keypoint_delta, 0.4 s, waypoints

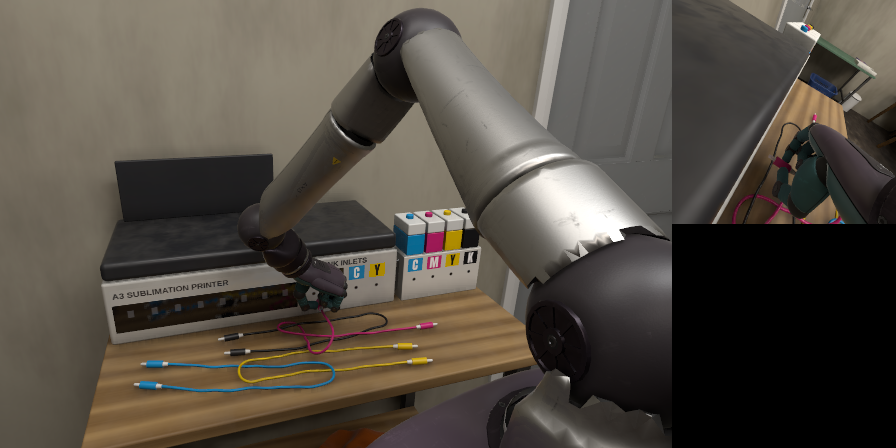R -21 457 749, -6 98 17, 95 0 31, 1, tips 18 35 106, 19 56 107, 6 45 63, -10 43 56, -22 42 51. Base. Camera 1296, 1 35 94, 100 -2 0

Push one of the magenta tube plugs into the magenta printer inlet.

R499500506504500500495500498t500506497i502493496m500500501r499500500l500500500 B500500500
